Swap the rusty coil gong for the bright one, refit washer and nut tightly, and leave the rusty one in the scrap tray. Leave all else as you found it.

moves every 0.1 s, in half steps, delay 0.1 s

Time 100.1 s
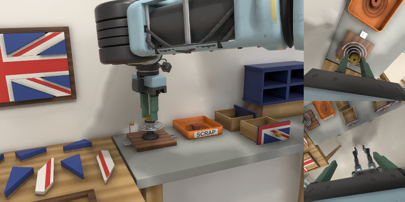C515 R589490390500600501598500517110e659466404 L498563436500600500574500433034e492502360

L500502500500384500500e500498500
L500500500501382498500
L500498500500382500500
L500500500500382500500
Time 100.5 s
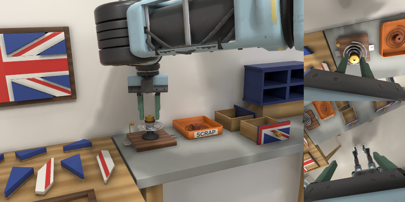C515 R589489390500600501598500517110e659466404 L498563436500600500599500515034e492502360

L500500500500382500500e500498500
L500502500501384498500
L500500500501382498500
L500500500500382500500
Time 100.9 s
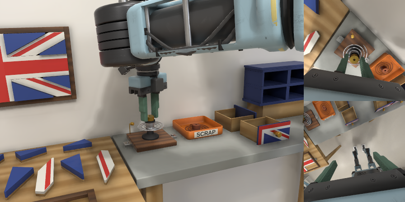C515 R589489390500600501598500517110e659466404 L498564436500600500551500586034e492503360

L500500500500382500500e502498501
L500500500500384500500
L500498500500400500466
L501504498500480500500
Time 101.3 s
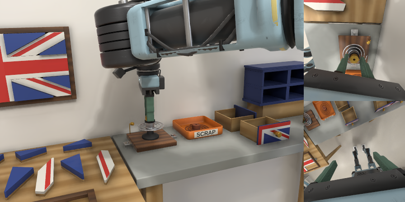C515 R589490390500600501598500517110e659466404 L498564436500600500470500595030e493503360

L500500500500568500500e498496499
L500500500500610500500
L500500500500618500500
L500500500500618500500e498496499
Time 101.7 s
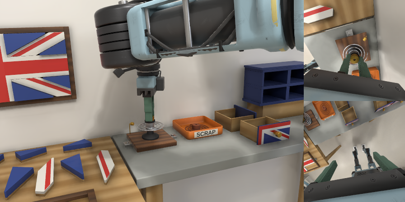C515 R589490390500600501598500517110e659466404 L498564436500600500536500593024e492503360

L500500500500616500500
L500500500500618500500
L500500500500618500500e500496500
L500500500500618500500
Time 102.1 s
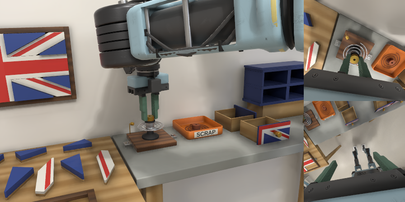C515 R589489390500600501598500517110e659466404 L498564436500600500595500531024e492502360

L500500500500616500500
L500500500500618500500
L500500500500618500500e500494500
L500500500502618501500
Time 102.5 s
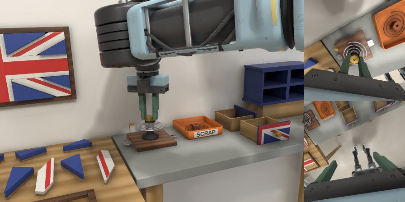C515 R589489390500600501598500517110e659466404 L498564436500600500584500446024e492502360

L500500500502618501500
L500500500499618502500
L500500500500618503500e500494503
L500500500502618501500
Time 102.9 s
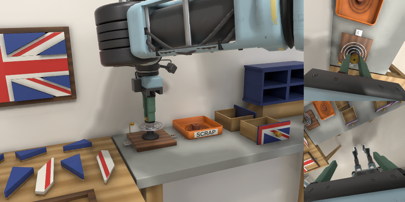C515 R589490390500600501598500517110e659466404 L498564436500600500511500401024e492501360

L500500500500602500510
L500500500500518500500
L500500500500432500500e500498500
L500500500500392500500
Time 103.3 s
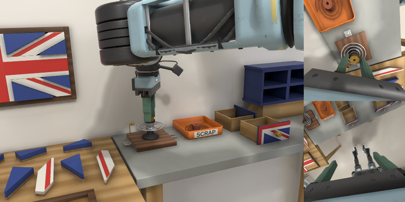C515 R589490390500600501598500517110e659466404 L498564436500600500494500400034e492501360

L500500500500382500500
L500500500500382500500e500500500
L500500500500382500500
L500500500500382500500
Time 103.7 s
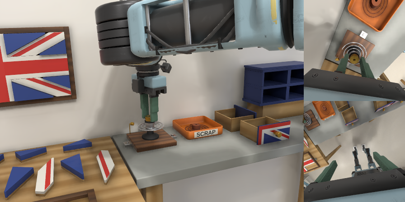C515 R589490390500600501598500517110e659466404 L498564436500600500574500433034e492502360

L500500500500382500500e500500497
L500500500500382500500
L500500500500384500500
L500502500500384500500e500500497
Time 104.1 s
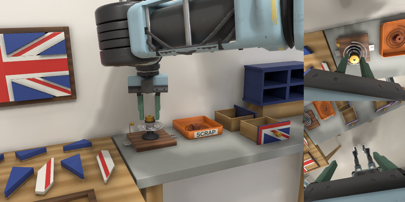C515 R589489390500600501598500517110e659466404 L498564436500600499599500515034e493502360

L500500500501382498500
L500498500501382498500
L500500500500382500500e500500500
L500502500500384500500
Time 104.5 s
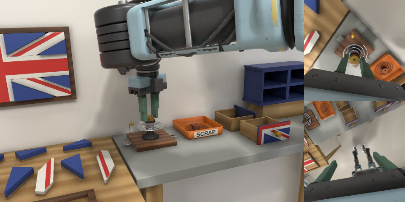C515 R589490390500600501598500517110e659466404 L498564436500600500551500586034e492502360

L500500500500382500500
L501500498500382500500e500500500
L500500500500392500500
L499498502500432500500
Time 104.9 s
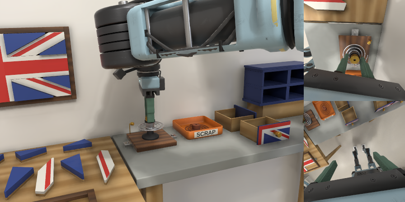C515 R589489390500600501598500517110e659466404 L498564436500600500468500595034e492503360

L500502500
hold
L500500500
L500498500501508498466
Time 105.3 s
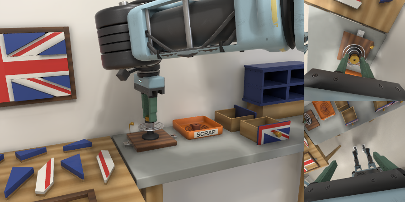C515 R589490390500600501598500517110e659466404 L498564436500600500458500591034e493503360

L500498500500550500500
L500500500500594500500
L500500500500614500500e499494502
L500500500500616500500
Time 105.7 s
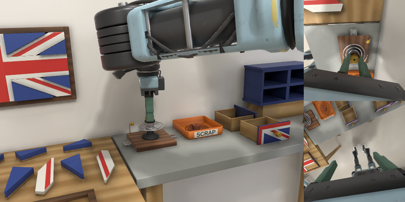C515 R589490390500600501598500517110e659466404 L498564436500600500515500599025e492503360

L500500500500616500500
L500500500500618500500
L500500500500618500500e500494500
L500500500500620500500
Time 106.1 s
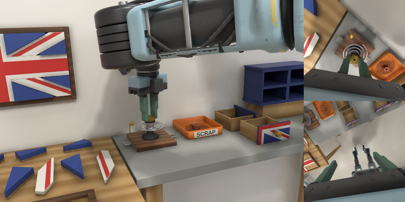C515 R589489390500600501598500517110e659466404 L498564436500600500585500552025e492502360

L500500500502620501500
L500500500500484500500
hold
hold
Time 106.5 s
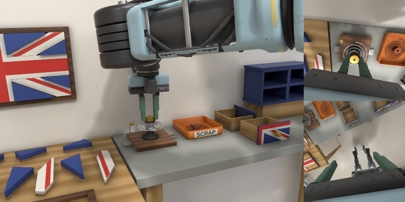C515 R589490390500600501598500517110e659466404 L498564436500600500594500535025e492503360

hold
hold
L500500500500500500526
hold
hold
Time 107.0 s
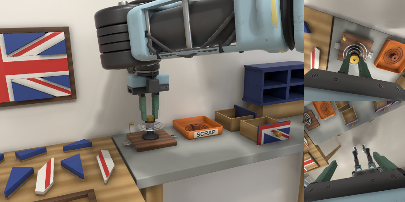C515 R589490390500600501598500517110e659466404 L498564436500600500592500539034e492503360

hold
L500498500500500500520
L500488500500502500500e499488502
L500474500
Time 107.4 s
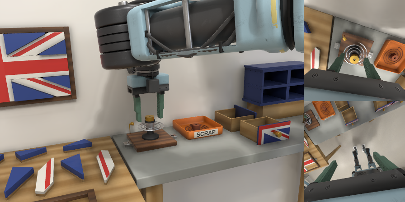C515 R589490390500600501598500517110e659466404 L498563436500600500592500538070e492502360

L500446500500502500500
L501422496500504500500
L510412472
L520420444500502500500
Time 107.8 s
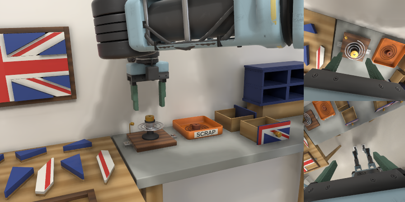C515 R589489390500600501598500517110e659466404 L499550435500600500593500536070e490496357

L526436421500502500500e457472439
L531454409500502500500
L532474407498502499500
L530486413498502499500
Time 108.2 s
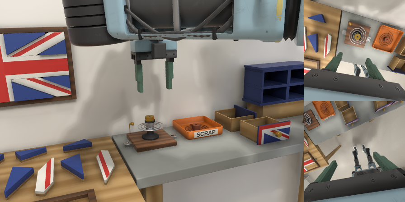C515 R589490390500600501598500517110e659466404 L505537418500600501594500535070e481492343

L522496435498504499500
L513500459
L508502481
L504502493
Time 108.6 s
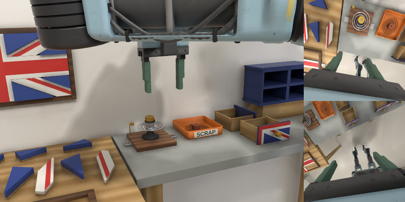C515 R589489390500600501598500517110e659466404 L509536406500600501594500533070e478492336

hold
hold
hold
hold
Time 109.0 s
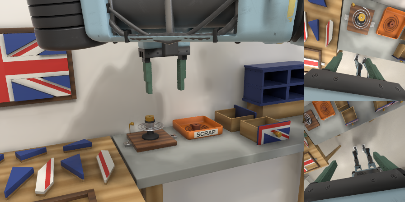C515 R589489390500600501598500517110e659466404 L509536405500600500594500533070e478492336

hold
hold
hold
hold
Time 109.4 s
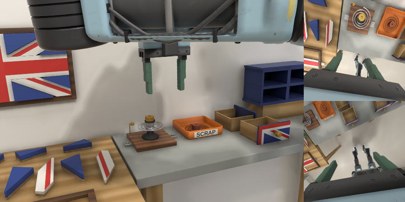C515 R589489390500600501598500517110e659466404 L509536406500600500594500533070e478492336

done
